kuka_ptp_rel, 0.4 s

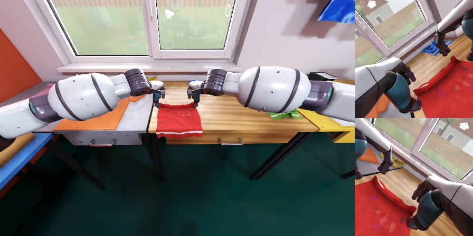R joints 123 45 -92 108 40 -58 67, 852 -89 830, 24 6 -97, 95 20 24, 57, tips 22 19 153, 30 96 155, 6 97 155. L joints 112 45 -78 109 38 -64 59, 853 103 830, 24 -4 -97, -95 19 -25, 56, tips 22 -19 153, 30 -96 154, 6 -96 154. Torso joints 265. Base. Head 0 42. Camera 267 0 1220, 74 0 -67, 0 -100 0

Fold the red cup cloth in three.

R: PTP_REL {A1 -1.93, A2 4.56, A3 0.57, A4 10.12, A5 -9.71, A6 -3.82, A7 7.37}
R: GRIP(57.0)
L: PTP_REL {A1 -1.93, A2 2.64, A3 -0.41, A4 9.59, A5 -9.09, A6 -3.44, A7 8.01}
L: GRIP(56.3)
